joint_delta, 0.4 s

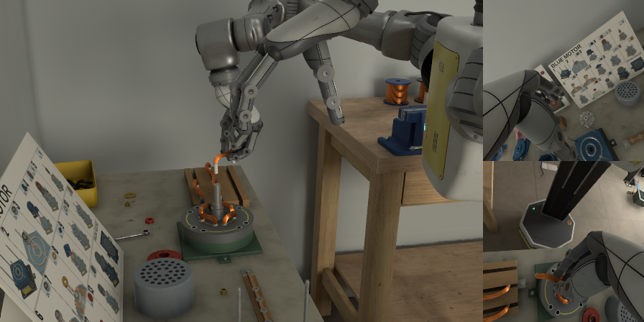R joints 90 48 -75 119 110 -81 -73, 519 -71 174, 37 -12 -92, -87 31 -39, 3, tips 17 40 135, 26 60 135, 7 59 135, -11 47 60. L joints 108 112 -68 136 -84 93 -111, 367 351 375, 0 0 -100, -92 -39 0, 104, tips 9 10 133, 25 -112 135, 6 -113 135, -11 -113 131. Torso joints 695. Base. Camera 321 1020 566, 15 -92 -35, -99 -16 0

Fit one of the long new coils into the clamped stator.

R507461516517507461388497t500514495i499494498m499495498r500499500 B500500500
